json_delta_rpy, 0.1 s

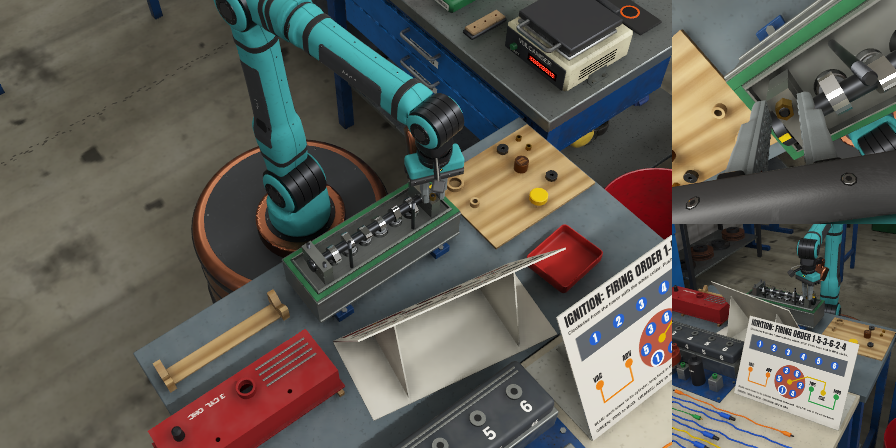R 549 55 163, 0 0 -100, -40 -91 0, 23. Camera 1324 -681 1553, -49 31 -81, 61 79 -7

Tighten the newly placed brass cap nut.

{"arm": {"position": {"x": -0.4, "y": -0.4, "z": -0.1}, "rotation": {"roll": 0.1, "pitch": 0.0, "yaw": -0.3}, "grip": 0.00}}
